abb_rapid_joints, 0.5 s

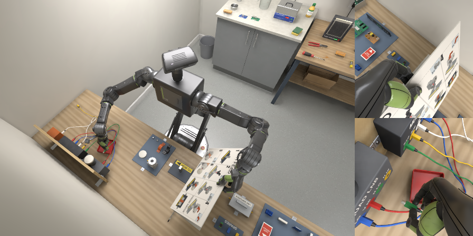R joints 59 44 -60 87 57 -90 132, 560 -259 96, 22 52 -83, 2 -85 -52, 0, tips 18 35 106, 18 57 108, 6 44 69, -10 41 61, -22 40 56. L joints 4 94 27 87 -81 93 -105, 415 504 403, 22 -66 -72, -49 -71 50, 0, tips 22 -46 121, 23 -59 124, 6 -52 122, -10 -43 56, -22 -42 51. Torso joints 444. Base. Camera 687 511 1364, -41 -33 -85, -56 82 -5
T_ROB_R: MoveAbsJ [59.1,44.1,-59.9,87.0,56.8,-90.4,131.7], vmax, fine, tool0;
T_ROB_R: g_MoveTo 0.0;
T_ROB_R: Set_thumb [17.9,35.3,106.1];
T_ROB_R: Set_index [18.4,57.2,108.1];
T_ROB_R: Set_middle [6.3,43.6,68.6];
T_ROB_R: Set_ring [-9.7,40.7,61.1];
T_ROB_R: Set_little [-21.6,40.2,55.5];
T_ROB_L: MoveAbsJ [4.4,94.3,26.9,87.0,-80.6,92.9,-104.8], vmax, fine, tool0;
T_ROB_L: g_MoveTo 0.0;
T_ROB_L: Set_thumb [21.6,-45.6,120.7];
T_ROB_L: Set_index [22.5,-58.8,124.0];
T_ROB_L: Set_middle [6.1,-51.9,121.8];
T_ROB_L: Set_ring [-10.1,-43.3,56.0];
T_ROB_L: Set_little [-22.0,-41.9,51.1];
Set_torso [444.3];
Set_base [0.0,0.0,0.0];

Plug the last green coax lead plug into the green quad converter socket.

T_ROB_R: MoveAbsJ [57.4,40.3,-60.9,79.9,53.8,-86.1,130.6], vmax, fine, tool0;
T_ROB_R: Set_thumb [19.9,51.5,97.2];
T_ROB_R: Set_index [22.3,40.3,97.2];
T_ROB_R: Set_middle [6.3,43.6,68.3];
T_ROB_R: Set_ring [-9.7,41.7,60.0];
T_ROB_R: Set_little [-20.6,40.2,54.5];
T_ROB_L: MoveAbsJ [4.4,94.3,27.0,86.9,-80.4,93.1,-104.8], vmax, fine, tool0;
T_ROB_L: Set_thumb [18.2,-86.1,87.3];
T_ROB_L: Set_index [18.9,-33.0,110.1];
T_ROB_L: Set_middle [4.0,-34.3,110.0];
T_ROB_L: Set_ring [-10.1,-43.9,56.4];
T_ROB_L: Set_little [-21.4,-41.1,51.8];
Set_base [0.1,0.0,0.0];
